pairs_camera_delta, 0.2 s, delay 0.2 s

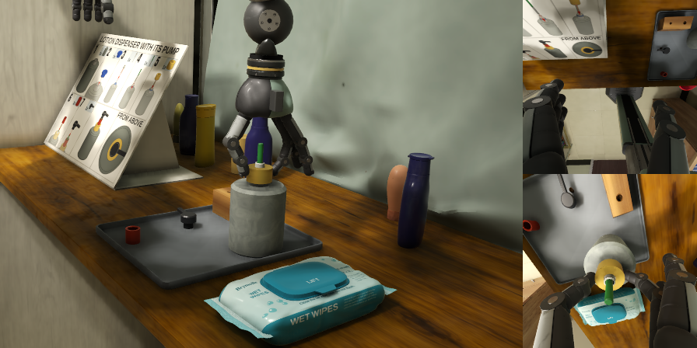R -2 -13 959, -6 96 26, 92 -5 40, 36, tips 0 -28 144, 23 82 144, 0 26 146, -23 79 145. L -326 -317 1154, -5 96 26, 51 25 -83, 126, tips 0 76 145, 23 -74 147, 0 -74 147, -23 -74 147. Base. Camera 389, 5 -96 -26

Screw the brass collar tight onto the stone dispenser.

R: position x=+1 y=+1 z=-1 rotation rx=-0.2 ry=+4.6 rz=+1.2 grip=-9 thumb thumb_x=+0 thumb_y=+1 thumb_z=+0 index index_x=+0 index_y=+0 index_z=+0 middle middle_x=+0 middle_y=-3 middle_z=-1 ring ring_x=+0 ring_y=+0 ring_z=+0 | L: position x=+0 y=+0 z=+0 rotation rx=+0.1 ry=+0.0 rz=+0.0 | base forward=+0 left=+0 turn_left=+0.0
